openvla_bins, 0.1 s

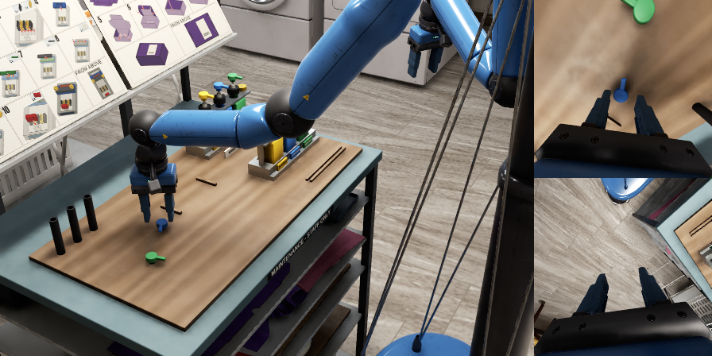R 408 -286 1798, -3 75 66, -92 24 -32, 53. L -243 82 1546, 3 84 54, -100 3 1, 42. Base. Camera 941, -3 -84 -54

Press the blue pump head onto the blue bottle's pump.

128 128 128 128 128 128 144 128 128 128 128 128 128 115 128 128 128
